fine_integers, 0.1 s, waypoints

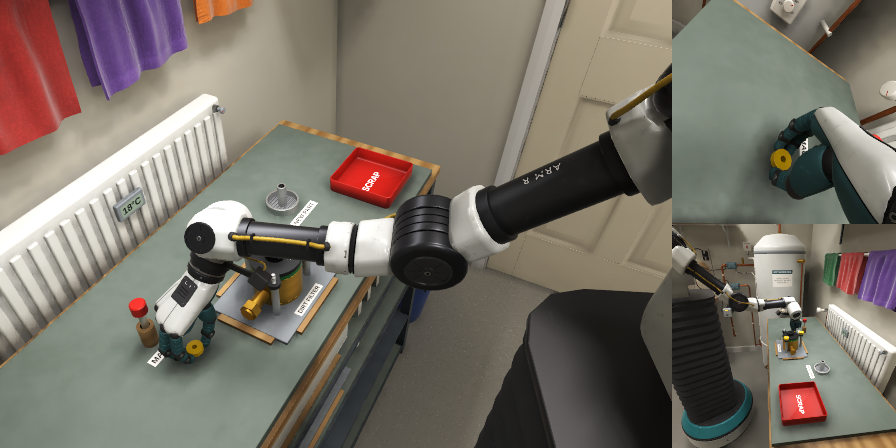R 586 -238 33, 0 0 -100, 65 76 0, 20, tips 15 30 124, 24 64 125, 6 65 125, -10 43 56, -22 42 51. Base. Camera 336 233 756, 3 -74 -67, -100 -6 2
58626,-23784,3267,10783,29490,-48,1999,1503,2975,12423,2374,6443,12493,609,6506,12521,-1030,4306,5557,-2186,4163,5071,0,0,0

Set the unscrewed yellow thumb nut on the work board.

58550,-23805,5473,10794,29490,-53,3292,1490,2170,12433,2375,7161,12479,608,7237,12535,-1041,4222,5748,-2165,4111,5268,-1,2,2
